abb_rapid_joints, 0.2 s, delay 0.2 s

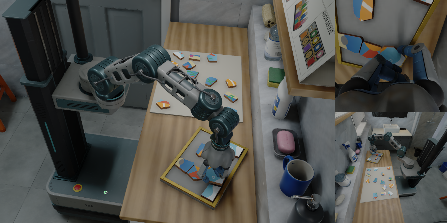R joints 51 -22 46 67 0 66 20, 598 -363 57, 0 0 -100, 67 -75 0, 0, tips 0 22 127, 35 0 159, 0 -18 94, -35 0 159. Torso joints 514. Base. Camera 537 -1071 1047, -11 70 -71, 99 17 2
MoveAbsJ [50.8,-22.3,46.4,67.1,0.0,66.4,19.7], vmax, fine, tool0;
g_MoveTo 0.0;
Set_thumb [0.0,22.5,127.0];
Set_index [34.8,0.0,158.7];
Set_middle [0.0,-18.0,94.4];
Set_ring [-34.8,0.0,158.7];
Set_torso [513.5];
Set_base [0.0,0.0,0.0];

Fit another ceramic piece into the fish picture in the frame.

MoveAbsJ [50.6,-22.3,47.4,67.8,0.0,64.7,20.3], vmax, fine, tool0;
Set_thumb [0.0,28.3,120.6];
Set_index [21.3,0.0,154.6];
Set_middle [0.0,-22.9,93.5];
Set_ring [-21.3,0.0,154.6];
